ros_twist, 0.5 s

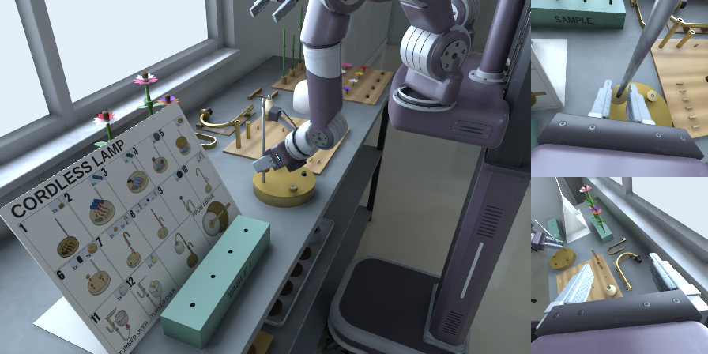R 606 -145 1122, 30 82 -49, 94 -34 -1, 94. L 381 322 889, 74 -18 -65, -24 -97 0, 27. Base. Camera -8 1106 1421, 37 -75 -55, -90 -44 0

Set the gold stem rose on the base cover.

right_twist: {linear: {x: 0.000, y: 0.000, z: 0.000}, angular: {x: 0.00, y: 0.00, z: 0.00}}
right_gripper: {position: 0.094}
left_twist: {linear: {x: 0.000, y: 0.000, z: -0.066}, angular: {x: 0.00, y: 0.00, z: 0.00}}
left_gripper: {position: 0.024}
cmd_vel: {linear: {x: 0.000, y: 0.000}, angular: {z: 0.000}}
